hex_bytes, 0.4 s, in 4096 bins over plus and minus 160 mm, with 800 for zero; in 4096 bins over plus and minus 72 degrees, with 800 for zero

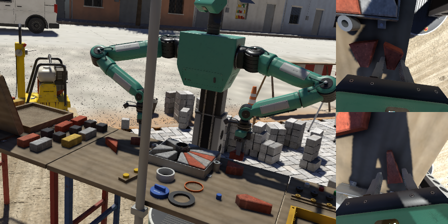R -87 674 1746, 0 100 -1, -4 1 100, 49. L 427 667 1582, 0 100 -1, 52 1 85, 35. Base. Camera 748, 3 30 95, 100 -9 0

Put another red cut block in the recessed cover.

7FC8057FD8008008008D0A1372F6048038058D9C3B800800800
